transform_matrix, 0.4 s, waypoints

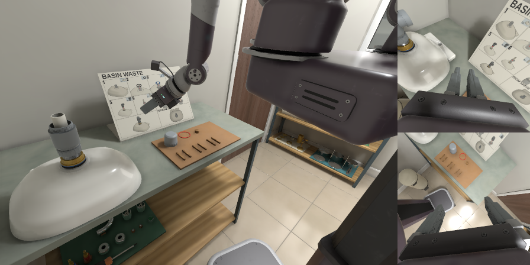R 318 -139 419, 26 35 -90, 94 -31 15, 94. L 430 363 203, 46 62 -64, 80 -59 0, 19. Camera -181 443 458, 78 -37 -50, -39 -92 6
right matrix: 0.223 0.940 0.260 0.318 0.887 -0.306 0.347 -0.139 0.406 0.153 -0.901 0.419; gripper: 0.094
left matrix: 0.381 0.804 0.456 0.430 0.512 -0.594 0.620 0.363 0.770 -0.003 -0.638 0.203; gripper: 0.019

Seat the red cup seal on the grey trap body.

right matrix: 0.222 0.940 0.260 0.319 0.886 -0.306 0.348 -0.139 0.406 0.153 -0.901 0.418
left matrix: 0.531 0.559 0.637 0.490 0.362 -0.829 0.426 0.244 0.766 0.005 -0.642 0.126
